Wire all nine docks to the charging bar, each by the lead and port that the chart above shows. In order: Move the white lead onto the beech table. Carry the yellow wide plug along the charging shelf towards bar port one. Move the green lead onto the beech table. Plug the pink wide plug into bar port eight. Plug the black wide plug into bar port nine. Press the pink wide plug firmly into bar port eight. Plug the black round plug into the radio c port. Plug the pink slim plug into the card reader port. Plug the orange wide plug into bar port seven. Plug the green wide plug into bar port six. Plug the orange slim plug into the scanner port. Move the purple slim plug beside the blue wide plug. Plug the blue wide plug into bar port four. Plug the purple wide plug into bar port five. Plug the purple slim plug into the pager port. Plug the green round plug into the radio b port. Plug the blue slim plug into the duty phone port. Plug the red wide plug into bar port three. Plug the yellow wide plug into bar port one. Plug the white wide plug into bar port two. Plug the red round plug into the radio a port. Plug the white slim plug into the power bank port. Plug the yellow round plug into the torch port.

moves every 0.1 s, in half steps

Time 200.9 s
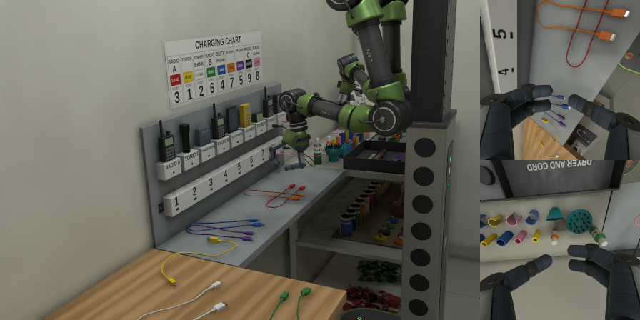C515 R608601808480597510452499412021t500481629i512519631m488519631e635572708 L527618658452588507585548480021t500520630i512482631m488481630e602567601

L518522537513412467500
L518526537510414461500
L518530537505416456500
L519534541498420449500
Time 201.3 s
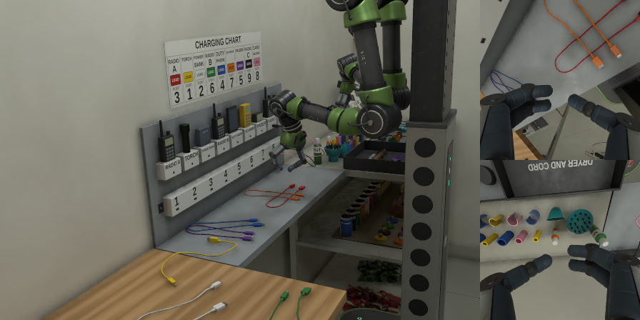C515 R608601808480597510452499413021t500481629i512519631m488519631e635572708 L530623665472596492591529529021t500520630i512482631m488481630e595570608

L520540545492424444500
L522554548493422448500
L527568550495422458500
L527582543499432476500
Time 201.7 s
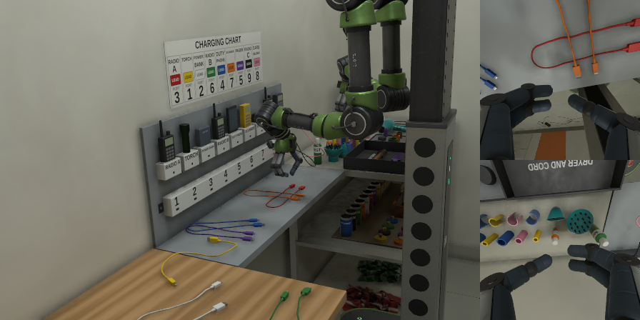C515 R608601809480597510452499413021t500481629i512519631m488519631e635572708 L534632673508598484573506568021t500520630i512482631m488481630e585572617

L523588534500450490500
L517580521502470498500
L510564510
L505538503
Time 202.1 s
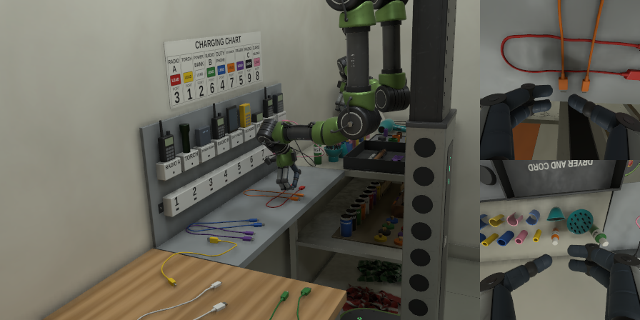C515 R608601808480597510452499413021t500481629i512519631m488519631e635572708 L538644678517598486557503582021t500520630i512482631m488481630e584572618

hold
L500504500
hold
hold
hold
